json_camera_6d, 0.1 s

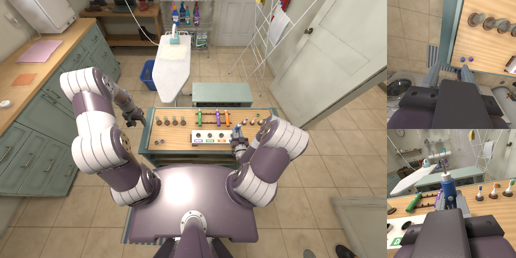R 276 3 828, -1 -84 54, 100 0 1, 25. L -327 -31 787, 0 50 87, 100 0 0, 52. Base. Head 0 60. Camera 858, 0 -50 -87
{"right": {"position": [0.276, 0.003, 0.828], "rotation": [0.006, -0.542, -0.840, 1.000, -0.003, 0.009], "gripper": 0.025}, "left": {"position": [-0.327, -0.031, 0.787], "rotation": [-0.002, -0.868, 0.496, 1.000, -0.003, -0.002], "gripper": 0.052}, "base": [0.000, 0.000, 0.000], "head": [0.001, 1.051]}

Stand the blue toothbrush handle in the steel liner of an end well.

{"right": {"position": [0.276, 0.006, 0.832], "rotation": [0.007, -0.544, -0.839, 1.000, -0.002, 0.009], "gripper": 0.020}, "left": {"position": [-0.327, -0.031, 0.787], "rotation": [-0.002, -0.868, 0.496, 1.000, -0.003, -0.001], "gripper": 0.052}, "base": [0.000, 0.000, 0.000], "head": [0.001, 1.051]}
